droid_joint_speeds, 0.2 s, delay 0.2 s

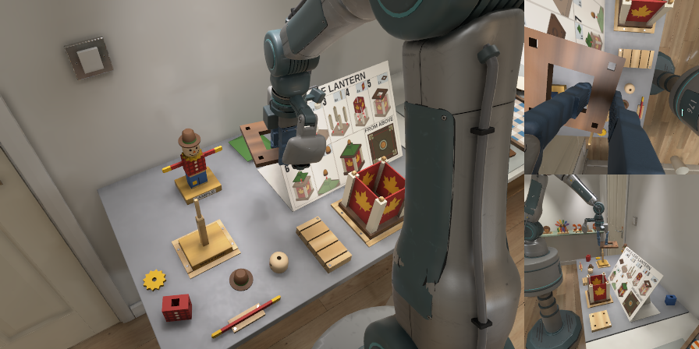R joints 19 19 115 0 46 -89, 475 -152 280, 1 0 -100, -94 34 -1, 33. Torso joints 262. Base. Camera 39 240 852, 54 -41 -73, -61 -79 -1

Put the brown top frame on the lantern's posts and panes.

[0.48, 0.17, -0.02, 0.01, -0.18, 1.03, 0.74, 0.000, 0.000, 0.000, 0.00]
